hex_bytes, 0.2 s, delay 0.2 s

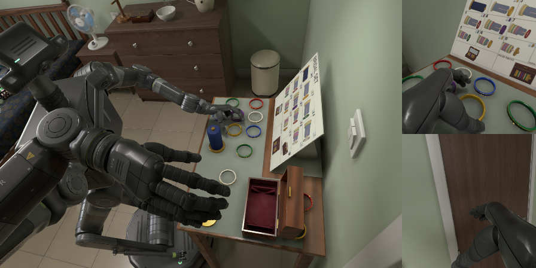R -52 321 191, 83 56 9, 38 -43 -82, 96, tips 15 -12 123, 21 106 124, 4 106 125, -13 107 122, -28 104 102. L -10 875 762, 45 73 -51, -80 8 -59, 84, tips 15 3 125, 23 -96 126, 6 -97 125, -10 -40 66, -21 -39 60. Camera 915, -14 76 63, 98 18 0

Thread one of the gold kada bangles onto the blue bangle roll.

8008008008008008000008008008008008008008008008008008008008008008007F17FB811800800800204800800800800800800800800800800800800800800800
